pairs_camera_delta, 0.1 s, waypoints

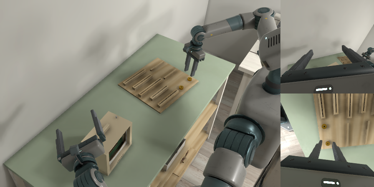R 289 -129 1773, -7 72 69, -55 -61 58, 44. L -222 105 1051, -30 -59 75, 87 -49 -3, 128. Base. Camera 1223, 4 -72 -70

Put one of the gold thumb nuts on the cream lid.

R: position x=+15 y=+6 z=+34 rotation rx=+0.5 ry=-0.1 rz=-2.8 | L: position x=+0 y=+0 z=+0 | base forward=+0 left=+0 turn_left=+0.0
